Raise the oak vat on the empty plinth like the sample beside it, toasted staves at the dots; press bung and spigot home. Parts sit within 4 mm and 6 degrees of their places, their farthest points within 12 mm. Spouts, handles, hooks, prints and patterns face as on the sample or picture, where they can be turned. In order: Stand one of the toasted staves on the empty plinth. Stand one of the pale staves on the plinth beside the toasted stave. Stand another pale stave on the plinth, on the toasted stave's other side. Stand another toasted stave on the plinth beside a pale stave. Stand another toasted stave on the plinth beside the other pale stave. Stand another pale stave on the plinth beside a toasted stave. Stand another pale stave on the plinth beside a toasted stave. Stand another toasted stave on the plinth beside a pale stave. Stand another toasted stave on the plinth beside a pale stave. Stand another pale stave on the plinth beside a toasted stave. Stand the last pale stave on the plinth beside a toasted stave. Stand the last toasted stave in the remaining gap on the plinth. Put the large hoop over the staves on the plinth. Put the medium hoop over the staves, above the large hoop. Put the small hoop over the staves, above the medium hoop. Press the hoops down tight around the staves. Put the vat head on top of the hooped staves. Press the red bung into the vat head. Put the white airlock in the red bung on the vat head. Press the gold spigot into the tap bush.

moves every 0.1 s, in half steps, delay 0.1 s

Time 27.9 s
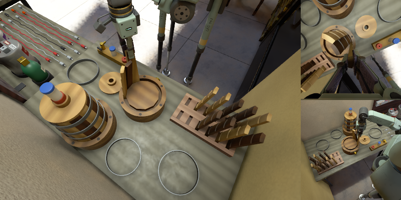C563 R482601348502600496455505589011e455571432

R512512479516500509500
R514516475518500510500
R510518478514500508500
R507512488
R502504496
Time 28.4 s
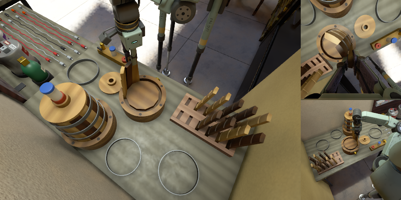C563 R485605344496600507455492589011e456566422

hold
hold
R500502500500500500515
hold
hold
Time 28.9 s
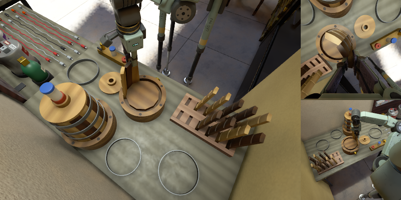C563 R485606343496600508455491589011e456565421

hold
hold
hold
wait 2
R502472496
R504446493501500498504
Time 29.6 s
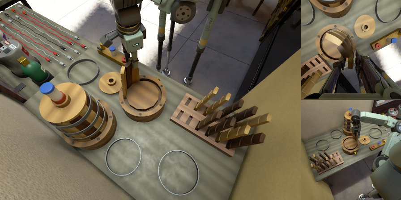C563 R485606343496600508455491589026e456566421

R516442488500498500500
R529456480500494500500
R554472464500488500500
R577486447500484500500
R595498436498482499500
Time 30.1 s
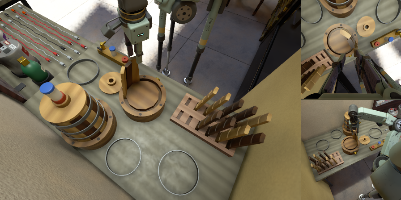C563 R491594338496600508451491587030e460559414

R602508431498480499500e532488401
R605514430498480499500e529516386
R607520431500478500500e534528381
R610524428498478499500e547520386
R607526431498478499500
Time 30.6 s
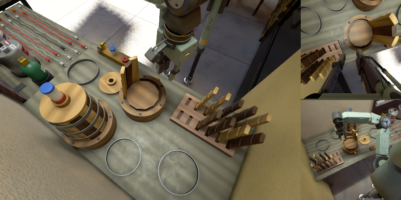C563 R518596321495600507436491576030e469559386

R606528433498478499500
R608530429498478499500
R602530431498480499500
R598530435498480499500
R582526447496484498500
